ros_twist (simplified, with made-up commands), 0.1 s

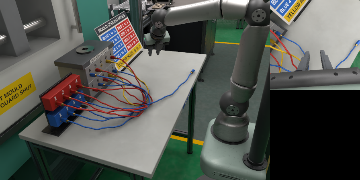R 431 -114 184, 31 -40 -87, -80 -60 0, 29. Base. Camera 47 943 664, 37 -77 -52, -92 -39 -8

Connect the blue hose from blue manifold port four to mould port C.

twist: {linear: {x: -0.157, y: -0.175, z: -0.010}, angular: {x: 0.04, y: 0.00, z: -0.70}}
gripper: {position: 0.029}
cmd_vel: {linear: {x: 0.000, y: 0.000}, angular: {z: 0.00}}
